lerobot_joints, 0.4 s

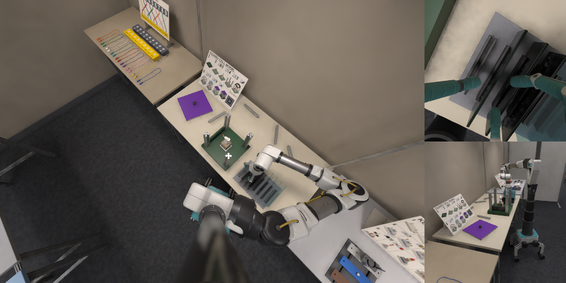R joints 78 52 -104 130 -111 77 14, 292 -148 941, 0 0 -100, -39 -92 0, 47, tips 0 -29 199, 26 15 199, -26 15 199. Torso joints 496. Base. Head 24 69. Camera 27 14 1995, 33 15 -93, 40 -92 0
{"j1.pos": 78.2, "j2.pos": 52.3, "j3.pos": -104.3, "j4.pos": 130.0, "j5.pos": -111.3, "j6.pos": 77.4, "j7.pos": 14.0, "grip.pos": 27, "thumb_x.pos": 0.0, "thumb_y.pos": -29.5, "thumb_z.pos": 199.1, "index_x.pos": 26.0, "index_y.pos": 15.2, "index_z.pos": 199.4, "middle_x.pos": -25.9, "middle_y.pos": 15.1, "middle_z.pos": 199.3, "t1.pos": 496.1, "forward.pos": 0.0, "left.pos": 0.0, "turn_left.pos": 0.0, "pan.pos": 23.8, "tilt.pos": 68.7}

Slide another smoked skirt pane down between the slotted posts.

{"j1.pos": 76.6, "j2.pos": 51.7, "j3.pos": -105.0, "j4.pos": 128.8, "j5.pos": -113.2, "j6.pos": 76.4, "j7.pos": 14.0, "grip.pos": 23, "thumb_x.pos": 0.0, "thumb_y.pos": -25.5, "thumb_z.pos": 199.1, "index_x.pos": 22.0, "index_y.pos": 12.2, "index_z.pos": 199.4, "middle_x.pos": -21.9, "middle_y.pos": 13.1, "middle_z.pos": 199.2, "t1.pos": 496.1, "forward.pos": 0.0, "left.pos": -0.1, "turn_left.pos": 0.0, "pan.pos": 23.8, "tilt.pos": 68.7}
